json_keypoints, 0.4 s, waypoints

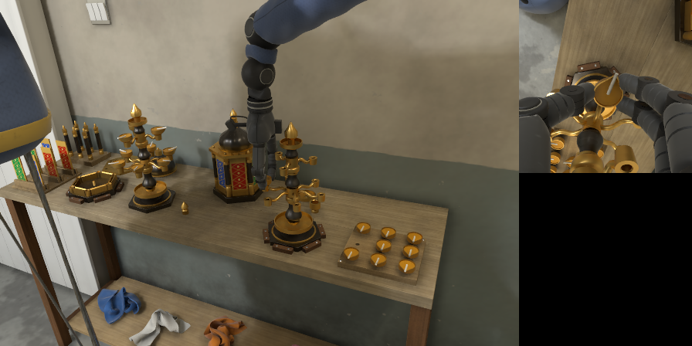R 639 -142 161, 1 1 -100, 86 52 1, 24, tips 0 -23 176, 15 23 178, -15 24 178. Camera -69 -799 643, 65 62 -44, 67 -74 -6
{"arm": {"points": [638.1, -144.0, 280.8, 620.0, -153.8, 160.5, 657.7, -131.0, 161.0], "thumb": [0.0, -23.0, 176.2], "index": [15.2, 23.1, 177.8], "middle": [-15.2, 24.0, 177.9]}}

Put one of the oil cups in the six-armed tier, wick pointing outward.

{"arm": {"points": [638.2, -143.4, 281.4, 625.3, -149.7, 161.3, 652.3, -133.4, 161.6], "thumb": [0.0, -23.2, 176.3], "index": [15.2, 23.6, 177.8]}}
